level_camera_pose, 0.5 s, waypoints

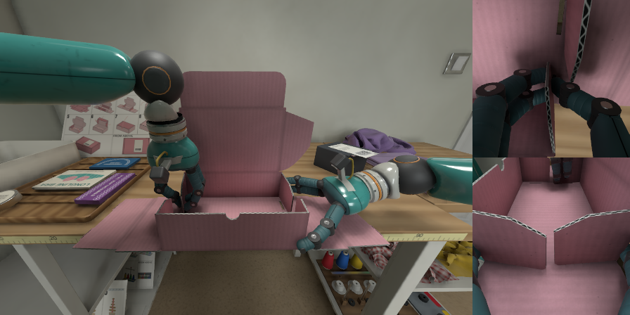R 103 218 260, -95 33 -2, -3 -2 100, 126, tips 0 -82 141, 12 81 140, -12 80 142. L -115 214 280, 0 99 11, -100 0 -3, 0, tips 0 6 145, 12 -10 146, -12 -7 143. Base. Head 0 22. Camera 243, 0 37 93, 100 0 0
R526555315405533498497498600126t500500500i500500500m500500500 L471553320500599511400500497000t500500500i500500500m500500500 B500500500 E500500

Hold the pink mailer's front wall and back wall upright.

R525556316405533499498499600126t500531509i500484506m500473508 L471554320500599511400500497000t500499500i500501500m500501500 E501500
